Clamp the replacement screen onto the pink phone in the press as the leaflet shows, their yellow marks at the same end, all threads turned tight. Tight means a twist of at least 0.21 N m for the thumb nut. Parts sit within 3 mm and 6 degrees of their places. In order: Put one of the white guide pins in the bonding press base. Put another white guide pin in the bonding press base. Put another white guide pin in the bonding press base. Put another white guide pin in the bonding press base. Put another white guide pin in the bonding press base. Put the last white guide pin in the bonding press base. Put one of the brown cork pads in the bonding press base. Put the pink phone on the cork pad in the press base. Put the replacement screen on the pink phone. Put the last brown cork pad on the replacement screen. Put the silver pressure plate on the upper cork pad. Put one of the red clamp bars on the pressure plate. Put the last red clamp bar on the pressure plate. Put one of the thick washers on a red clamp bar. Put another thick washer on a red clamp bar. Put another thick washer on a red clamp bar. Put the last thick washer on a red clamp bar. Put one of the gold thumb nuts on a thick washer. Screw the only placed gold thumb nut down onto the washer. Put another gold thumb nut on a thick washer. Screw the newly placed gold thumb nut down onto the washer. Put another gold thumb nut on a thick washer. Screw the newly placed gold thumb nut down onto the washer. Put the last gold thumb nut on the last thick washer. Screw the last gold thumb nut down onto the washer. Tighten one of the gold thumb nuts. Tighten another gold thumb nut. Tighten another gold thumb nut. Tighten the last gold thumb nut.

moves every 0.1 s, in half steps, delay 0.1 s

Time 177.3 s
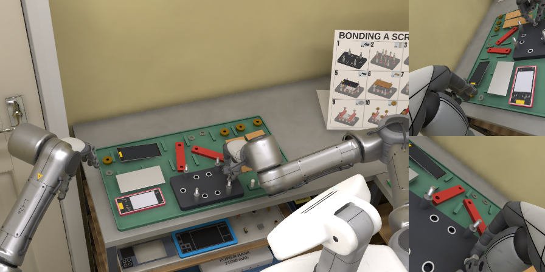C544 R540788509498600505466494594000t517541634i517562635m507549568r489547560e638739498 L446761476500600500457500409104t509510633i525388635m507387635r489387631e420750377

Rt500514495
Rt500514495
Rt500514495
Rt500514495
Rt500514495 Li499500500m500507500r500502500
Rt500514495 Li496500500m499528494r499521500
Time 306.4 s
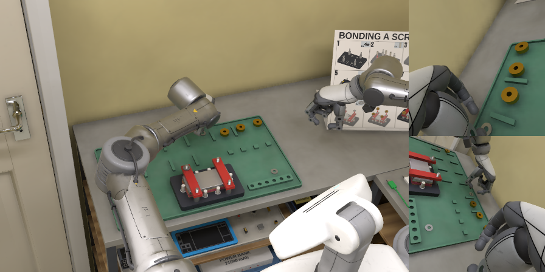C544 R601762533500600500410500543011t516531622i518570624m507547580r489543571e690697466 L521790557501600502466502406011t517469622i518429624m507453580r489457571e476724452

L498514496502500501500
L498528496
L499530494
L501522496t500499500i500503499
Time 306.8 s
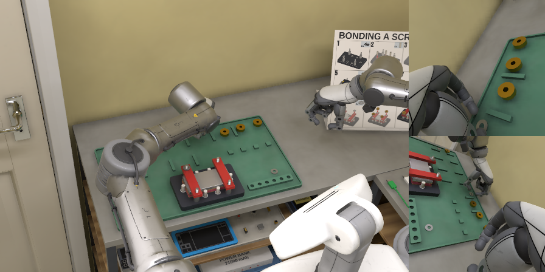C544 R601762534500600500410500543011t516531622i518570624m507547580r489543571e690697466 L521794557501600502466502406011t517469622i518429624m507453580r489457571e476727452

L501514496500502500500t501496500i501506499
hold
L498500496t501496500i501505500
Lt501496500i501504500
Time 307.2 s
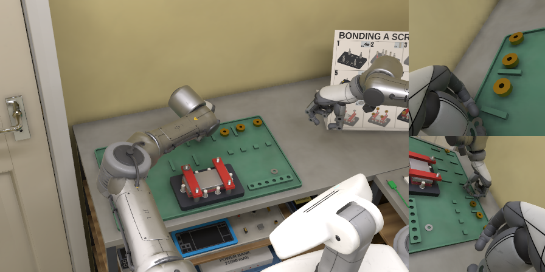C544 R601762533500600500410500543011t516531622i518570624m507547580r489543571e690697466 L522796557501600502465502406005t517465622i519434623m507453580r489457571e476728453

Lt500496500i500505500
Lt500499500i500502500
Lt500498499i500503499r500500499
Lt500497499i500504498m500500497r500500497
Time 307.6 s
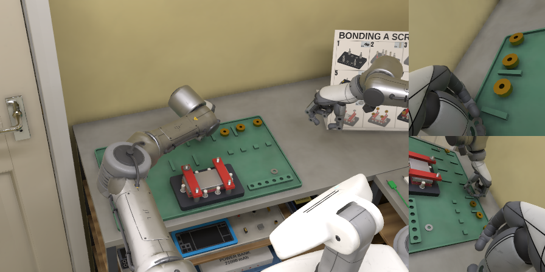C544 R601762533500600500410500543011t516531622i518570624m507547580r489543571e690697466 L522796557501600502465502406003t517463622i519434624m507453580r489457571e476728453

Lt500496499
Lt500496499i501505498m500500496r500500497
Lt500496499m500500497r500500497
L497498495t500496499m500500497r500500497
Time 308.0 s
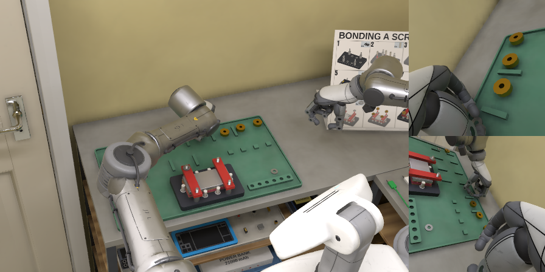C544 R601762534500600500410500543011t516531622i518570624m507547580r489543571e690697466 L522796557501600502465502406003t517463622i519435623m507453575r489457567e476728453

L497486495t500496499m500500497r500499498
L498470496
L500450497m500499498r500499499
L502436491
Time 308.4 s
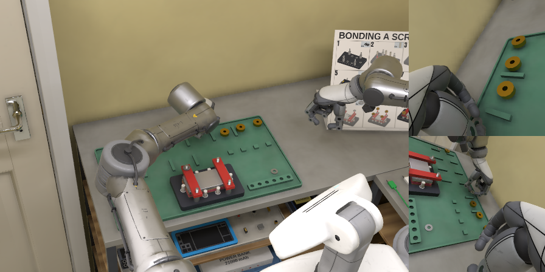C544 R601762534500600500410500543011t516531622i518570624m507547580r489543571e690697466 L521791557501600502465502406003t517463623i519435623m507453572r489456565e475725452

L506426471e482452490
L510430446e464444478
L519454417e449454468
L525482394
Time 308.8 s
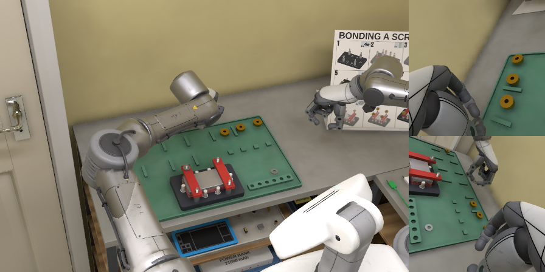C544 R601762534500600500410500543011t516531622i518570624m507547580r489543571e690697466 L524777547500600503465503406004t517463623i519435623m507452572r489455564e467714447

L526498389
L524502395
L522502410
L520504426e478496482
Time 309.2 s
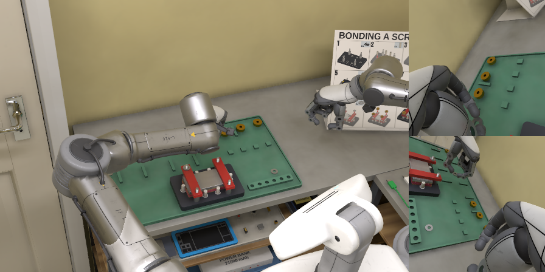C544 R601762533500600500410500543011t516531622i518570624m507547580r489543571e690697466 L530777525500600503465503406004t517463623i519435623m507452571r489455564e455713439

L513506446498498499500
L506508464
L502506481
hold
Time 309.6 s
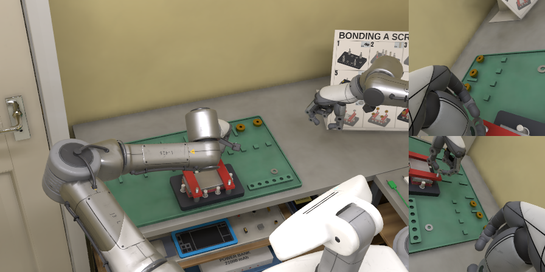C544 R601762534500600500410500543011t516531622i518570624m507547580r489543571e690698466 L532779517501600503466503406004t517463623i519435623m507452571r489455564e453713437

hold
hold
L500500497499502502500
L500502497
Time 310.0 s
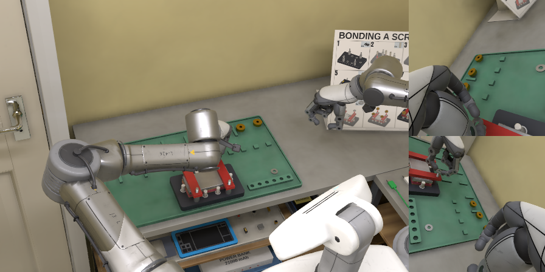C544 R601762534500600500410500543011t516531622i518570624m507547580r489543571e690698466 L532779517500600502466502406004t517463623i519435623m507452571r489455564e453713437

L501502498t500495498i500503499r500499499
L500504497
L500504497
L498504496
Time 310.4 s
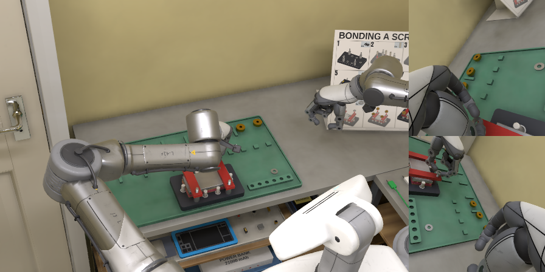C544 R601762534500600500410500543011t516531622i518570624m507547580r489543571e690698466 L532780517500600502465502406003t517463622i518435624m507452571r489454563e453713438

L500506497
L500508497
L500510497
L498508499
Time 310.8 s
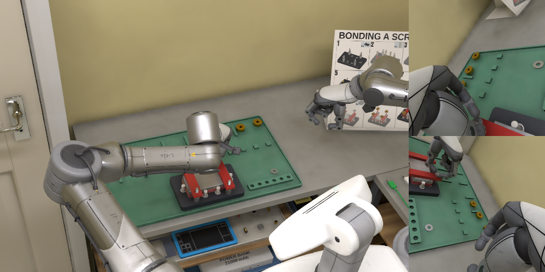C544 R601762534500600500410500543011t516531622i518570624m507547580r489543571e690698466 L532782517500600502465502406003t517463622i518435624m507452571r489454563e453714438

L498504499
Lt500496499
L498498496
hold
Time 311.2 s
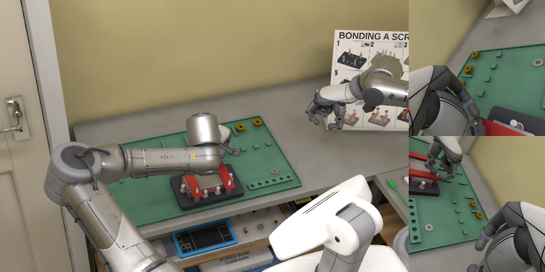C544 R601762534500600500410500543011t516531622i518570624m507547580r489543571e690698466 L532783517500600502465502406003t517463622i518435624m507452571r489454563e453716438

hold
Lt500496498i501504498
Lt500498499i501502499
L500498497500502500500t500500501i499500500
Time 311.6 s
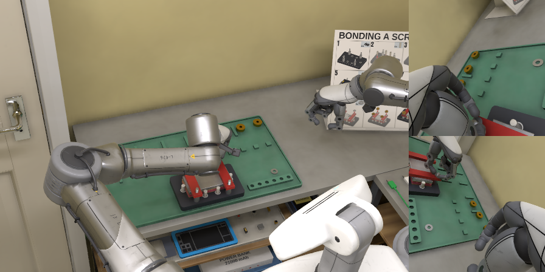C544 R601762534500600500410500543011t516531622i518570624m507547580r489543571e690698466 L532783517500600502465502406003t517463622i519435624m507452571r489454563e453716438

Lt500501500i500499500
Li500499500
Lt500503500i500497500m500500502r500501502
Lt499505500i499496500m500501505r500502505
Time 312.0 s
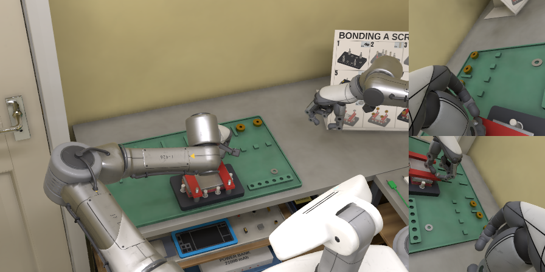C544 R601762534500600500410500543011t516531622i518570624m507547580r489543571e690698466 L532783517500600502465502406005t517464622i519433624m507452572r489455564e453715438

L500496497m500500506r500501505
L500494497m500500505r500501505
L495488496
L490478497m500500502
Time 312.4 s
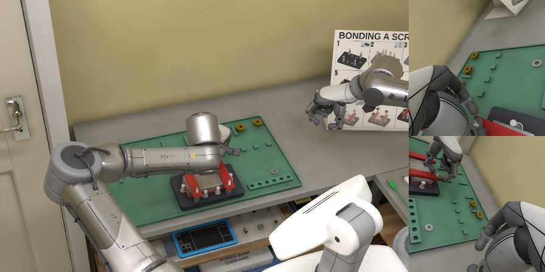C544 R601762534500600500410500543011t516531622i518570624m507547580r489543571e690698466 L532782517500600502465502407011t517468622i518430624m507453578r489456570e453715438

L474472497m500500502r500500501
L450476495500496500500
L424486495500494500500e462486464
L404494494498494499500e457490457
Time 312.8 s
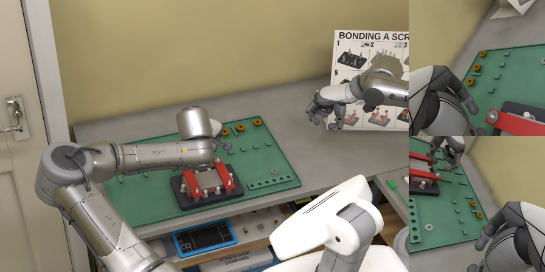C544 R601762534500600500410500543011t516531622i518570624m507547580r489543571e690698466 L524777517500600502466502406011t517468622i518429624m507453580r489457571e450712434

L391498494500492500500e452492448
L384498493500490500500e455498448
L383498492500492500500e456494443
L383498492500492500500e464494450
